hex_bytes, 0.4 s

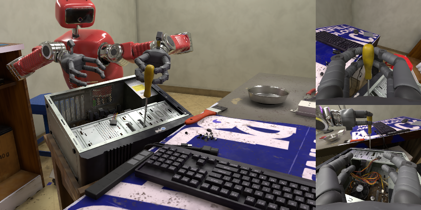R -241 237 1018, 76 31 -57, -63 13 -76, 70, tips 18 -43 146, 18 43 147, -18 43 147, -18 -43 147. L -29 194 828, -19 22 -96, -98 -14 16, 20, tips 20 17 145, 18 -18 145, -18 -16 146, -18 17 146. Camera 1104, -1 33 94, 100 2 0

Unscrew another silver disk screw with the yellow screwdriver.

80080080080080080070C80080080080080080080080080080080080080E7FE806AFE7F7811F69800800800800800800800800800800800800
